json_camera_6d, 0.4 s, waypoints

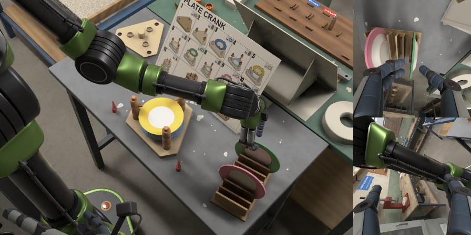R -188 159 612, -76 -30 58, 51 28 81, 126, tips 0 -75 146, 12 74 147, -12 74 147. L 228 61 1147, 21 66 72, 54 -69 48, 29, tips 0 23 145, 12 -23 146, -12 -23 146. Base. Camera 2019, 0 -55 -84
{"right": {"position": [-0.188, 0.159, 0.612], "rotation": [0.405, -0.912, 0.064, 0.510, 0.283, 0.812], "gripper": 0.126, "thumb": [0.000, -0.075, 0.146], "index": [0.012, 0.074, 0.147], "middle": [-0.012, 0.074, 0.147]}, "left": {"position": [0.228, 0.061, 1.147], "rotation": [-0.818, -0.290, 0.497, 0.537, -0.694, 0.479], "gripper": 0.029, "thumb": [0.000, 0.023, 0.145], "index": [0.012, -0.023, 0.146], "middle": [-0.012, -0.023, 0.146]}, "base": [0.000, 0.000, 0.000]}

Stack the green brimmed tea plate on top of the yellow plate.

{"right": {"position": [-0.188, 0.159, 0.613], "rotation": [0.404, -0.912, 0.064, 0.511, 0.283, 0.812], "gripper": 0.126, "thumb": [0.000, -0.075, 0.146], "index": [0.012, 0.074, 0.147], "middle": [-0.012, 0.074, 0.147]}, "left": {"position": [0.232, 0.072, 1.159], "rotation": [-0.818, -0.289, 0.498, 0.536, -0.696, 0.478], "gripper": 0.023, "thumb": [0.000, 0.021, 0.144], "index": [0.012, -0.021, 0.147], "middle": [-0.012, -0.020, 0.147]}, "base": [0.000, 0.000, -0.001]}
